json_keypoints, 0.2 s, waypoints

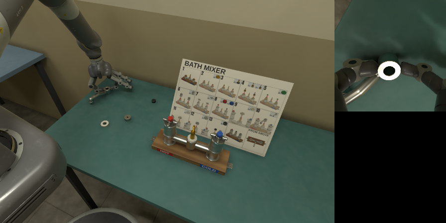R 626 308 17, 6 -6 -100, 68 -73 8, 31, tips 0 -30 158, 30 124 157, 0 24 160, -30 124 157. Camera 72 -367 661, 62 34 -70, 49 -87 1
{"arm": {"points": [619.6, 315.8, 136.4, 609.1, 327.1, 14.6, 643.8, 289.5, 19.0], "thumb": [0.0, -30.5, 158.1], "index": [30.3, 124.4, 157.2], "middle": [0.0, 24.2, 160.3], "ring": [-30.3, 124.3, 157.3]}}

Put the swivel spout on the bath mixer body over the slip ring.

{"arm": {"points": [619.3, 316.0, 136.1, 614.9, 320.7, 15.1, 637.5, 296.2, 18.0], "thumb": [0.0, -19.7, 153.2], "index": [30.3, 117.1, 163.4], "middle": [0.0, 8.4, 151.6], "ring": [-30.3, 117.2, 163.5]}}
